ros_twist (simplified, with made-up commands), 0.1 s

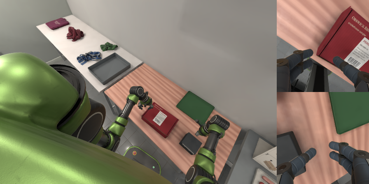R 530 -253 132, 36 -10 -93, 86 -35 37, 26, tips 0 -22 146, 12 21 146, -12 20 147. L 439 200 180, 1 0 -100, 34 -94 0, 40, tips 0 29 146, 12 -28 147, -12 -28 146. Base. Camera 79 43 1005, 47 29 -83, 54 -84 1

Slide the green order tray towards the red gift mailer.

right_twist: {linear: {x: 0.018, y: -0.008, z: -0.012}, angular: {x: 0.00, y: 0.00, z: 0.00}}
right_gripper: {position: 0.026}
right_thumb: {thumb_x: 0.000, thumb_y: 0.000, thumb_z: 0.000}
right_index: {index_x: 0.000, index_y: 0.000, index_z: 0.000}
right_middle: {middle_x: 0.000, middle_y: 0.000, middle_z: 0.000}
left_twist: {linear: {x: 0.018, y: -0.008, z: -0.007}, angular: {x: 0.00, y: 0.00, z: 0.00}}
left_gripper: {position: 0.041}
left_thumb: {thumb_x: 0.000, thumb_y: 0.000, thumb_z: 0.000}
left_index: {index_x: 0.000, index_y: 0.000, index_z: 0.000}
left_middle: {middle_x: 0.000, middle_y: 0.000, middle_z: 0.000}
cmd_vel: {linear: {x: 0.196, y: -0.099}, angular: {z: 0.34}}
